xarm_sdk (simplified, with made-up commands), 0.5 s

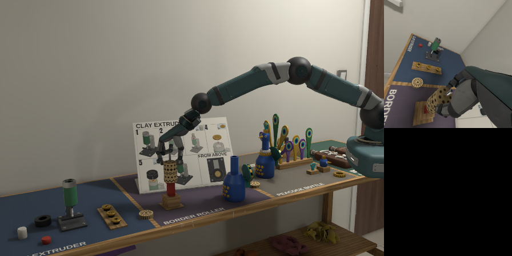R 787 222 968, -1 12 -99, 99 10 0, 27, tips 15 17 124, 15 74 125, 6 45 63. Base. Camera 431 1407 1328, 22 -96 -19, -98 -22 -2
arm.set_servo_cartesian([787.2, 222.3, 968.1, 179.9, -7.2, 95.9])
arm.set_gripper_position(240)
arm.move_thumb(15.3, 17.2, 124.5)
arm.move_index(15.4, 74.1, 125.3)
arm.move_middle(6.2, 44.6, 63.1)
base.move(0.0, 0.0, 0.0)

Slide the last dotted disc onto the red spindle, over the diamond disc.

arm.set_servo_cartesian([787.3, 222.5, 967.8, 179.9, -7.2, 95.9])
arm.set_gripper_position(275)
arm.move_thumb(15.3, 13.6, 124.4)
arm.move_index(15.4, 77.4, 125.3)
arm.move_middle(6.2, 44.7, 63.1)
